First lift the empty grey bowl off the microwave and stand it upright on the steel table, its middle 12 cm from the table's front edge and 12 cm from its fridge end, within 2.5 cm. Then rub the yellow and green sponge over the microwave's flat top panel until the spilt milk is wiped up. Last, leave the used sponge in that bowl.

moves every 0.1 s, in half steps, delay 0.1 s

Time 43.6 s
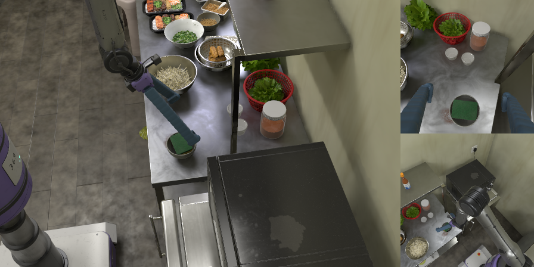C551 R475805509541590516535500406190e416602487

hold
hold
hold
hold
hold
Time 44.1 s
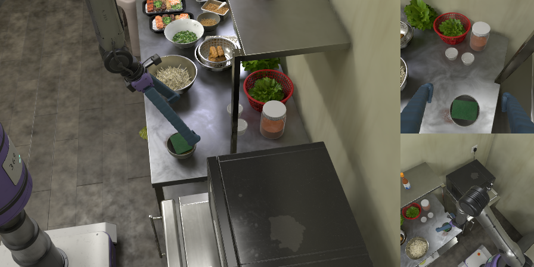C551 R475805509541590516535500406190e416602487

hold
hold
hold
hold
hold
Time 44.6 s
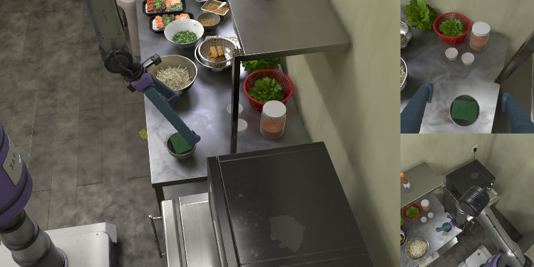C551 R475805509541590516535500406190e416602487

done
